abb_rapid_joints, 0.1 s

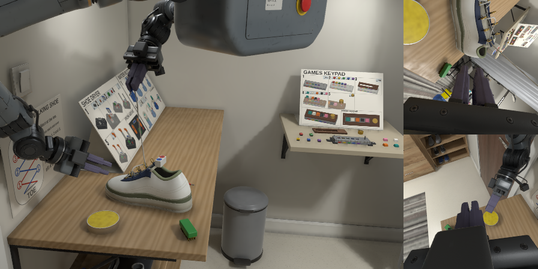R joints 81 28 -99 112 -37 21 56, 303 99 403, -43 69 -58, 85 52 -1, 5. L joints 50 63 -102 98 -26 33 -53, 306 195 185, -14 -83 -54, 22 -55 80, 12. Torso joints 645. Base. Camera -542 642 648, 68 -64 -36, -68 -73 3
T_ROB_R: MoveAbsJ [80.7,27.6,-99.2,111.9,-36.8,21.3,56.2], vmax, fine, tool0;
T_ROB_R: g_MoveTo 4.9;
T_ROB_L: MoveAbsJ [50.2,63.4,-101.5,97.8,-26.3,32.8,-52.9], vmax, fine, tool0;
T_ROB_L: g_MoveTo 12.2;
Set_torso [644.7];
Set_base [0.0,0.0,0.0];

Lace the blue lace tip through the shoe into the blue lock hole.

T_ROB_R: MoveAbsJ [80.7,26.9,-100.0,112.0,-37.4,19.6,55.9], vmax, fine, tool0;
T_ROB_R: g_MoveTo 0.0;
Set_base [-0.1,-0.2,0.0];
